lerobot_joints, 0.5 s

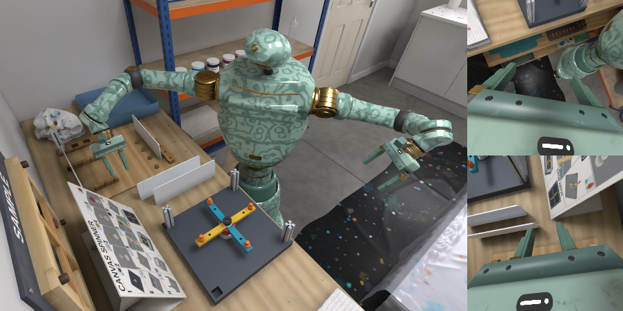R joints 93 91 -84 96 139 -79 -30, 463 -472 172, 35 43 -83, 78 -63 0, 44. L joints -25 80 60 110 163 -122 -10, 360 411 274, 15 -54 -83, -96 -27 1, 110. Torso joints 288. Base. Camera 1084 52 934, -72 -12 -68, -20 98 4
{"right_j1.pos": 93.1, "right_j2.pos": 91.3, "right_j3.pos": -84.3, "right_j4.pos": 95.6, "right_j5.pos": 138.7, "right_j6.pos": -79.4, "right_j7.pos": -29.6, "right_grip.pos": 40, "left_j1.pos": -24.5, "left_j2.pos": 80.0, "left_j3.pos": 60.3, "left_j4.pos": 110.4, "left_j5.pos": 162.9, "left_j6.pos": -121.6, "left_j7.pos": -9.7, "left_grip.pos": 100, "t1.pos": 288.2, "forward.pos": 0.0, "left.pos": 0.0, "turn_left.pos": 0.0}

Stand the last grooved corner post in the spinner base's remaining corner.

{"right_j1.pos": 96.2, "right_j2.pos": 98.1, "right_j3.pos": -86.9, "right_j4.pos": 87.6, "right_j5.pos": 133.1, "right_j6.pos": -74.9, "right_j7.pos": -21.1, "right_grip.pos": 40, "left_j1.pos": -24.5, "left_j2.pos": 80.0, "left_j3.pos": 60.8, "left_j4.pos": 110.4, "left_j5.pos": 163.4, "left_j6.pos": -122.1, "left_j7.pos": -9.2, "left_grip.pos": 100, "t1.pos": 286.1, "forward.pos": 0.2, "left.pos": 0.1, "turn_left.pos": 0.0}
